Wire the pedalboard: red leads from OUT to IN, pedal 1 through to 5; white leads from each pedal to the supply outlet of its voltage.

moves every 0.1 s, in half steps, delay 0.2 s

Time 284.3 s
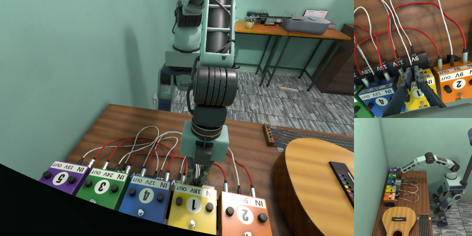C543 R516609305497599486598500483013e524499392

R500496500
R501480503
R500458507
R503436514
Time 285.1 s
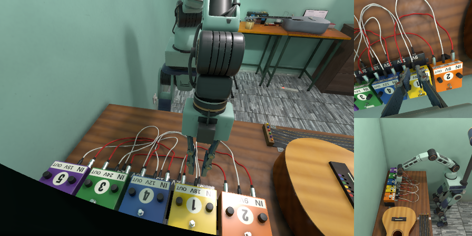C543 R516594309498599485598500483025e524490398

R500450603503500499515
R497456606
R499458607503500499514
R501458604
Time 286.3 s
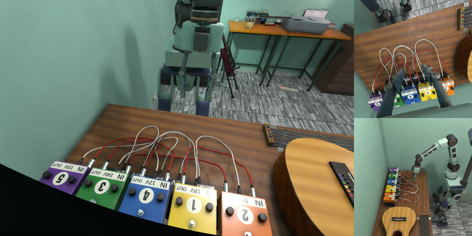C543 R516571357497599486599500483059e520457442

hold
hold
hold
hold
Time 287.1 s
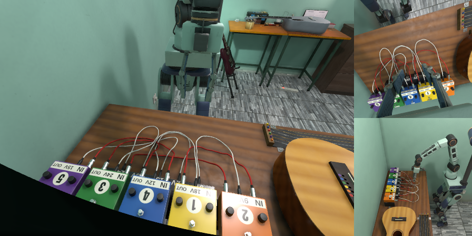C543 R516571357497599486599500483059e520457442

done
